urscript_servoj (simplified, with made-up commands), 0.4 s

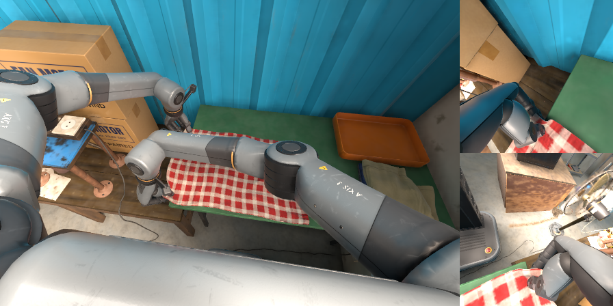R joints 66 -15 -82 50 -106 67 128, 305 253 4, 26 -33 -91, -56 72 -42, 0, tips 16 28 122, 23 41 122, 6 42 121, -13 47 121. L joints 66 55 -93 65 -92 58 -86, 586 253 3, -17 -45 -88, -35 -81 48, 0, tips 15 -28 122, 23 -41 121, 6 -42 122, -13 -47 121. Torso joints 698. Base. Head 8 58. Camera 115 9 639, 53 7 -85, 14 -99 0
right: servoj([1.1471, -0.2535, -1.4330, 0.8686, -1.8472, 1.1710, 2.2334])
right: rq_move(255)
right: set_thumb([0.016, 0.028, 0.122])
right: set_index([0.023, 0.041, 0.122])
right: set_middle([0.006, 0.042, 0.121])
right: set_ring([-0.013, 0.047, 0.121])
left: servoj([1.1602, 0.9645, -1.6272, 1.1372, -1.6135, 1.0175, -1.4985])
left: rq_move(255)
left: set_thumb([0.015, -0.028, 0.122])
left: set_index([0.023, -0.041, 0.121])
left: set_middle([0.006, -0.042, 0.122])
left: set_ring([-0.013, -0.047, 0.121])
set_torso([0.698])
set_base([0.000, 0.000, 0.0000])
set_head([0.1404, 1.0118])

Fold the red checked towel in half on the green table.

right: servoj([1.1361, -0.2214, -1.4337, 0.8910, -1.8401, 1.1692, 2.2208])
right: set_thumb([0.020, 0.057, 0.111])
right: set_index([0.023, 0.030, 0.115])
right: set_middle([0.006, 0.038, 0.120])
left: servoj([1.1666, 0.9531, -1.6355, 1.1455, -1.6300, 1.0247, -1.4715])
left: set_thumb([0.020, -0.058, 0.111])
left: set_index([0.022, -0.030, 0.115])
left: set_middle([0.006, -0.038, 0.120])
left: set_ring([-0.013, -0.048, 0.121])
set_torso([0.697])
set_base([0.000, 0.000, 0.0010])
